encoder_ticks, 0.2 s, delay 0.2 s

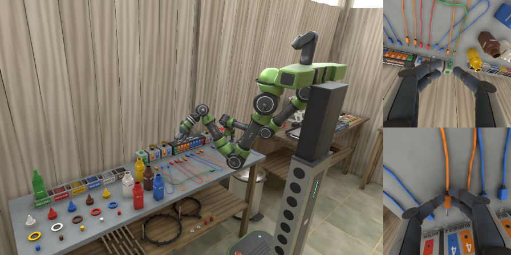R joints -14 25 70 -36 -109 -65, 608 -152 26, 10 2 -100, 28 96 5, 6, tips 0 -11 144, 12 10 146, -12 12 146. L joints 24 11 131 -36 -104 -115, 482 460 271, 42 12 -90, -20 98 3, 22, tips 0 20 145, 12 -19 147, -12 -19 147. Torso joints 698. Base. Camera -560 1295 902, 69 -62 -38, -65 -76 5
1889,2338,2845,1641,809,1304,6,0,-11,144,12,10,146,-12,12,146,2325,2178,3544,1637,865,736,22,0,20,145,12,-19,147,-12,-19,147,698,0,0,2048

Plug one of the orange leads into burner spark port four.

1878,2305,2953,1622,769,1267,0,0,13,131,12,-9,136,-12,-9,136,2325,2178,3544,1637,865,737,22,0,20,145,12,-19,147,-12,-19,147,698,0,0,2048
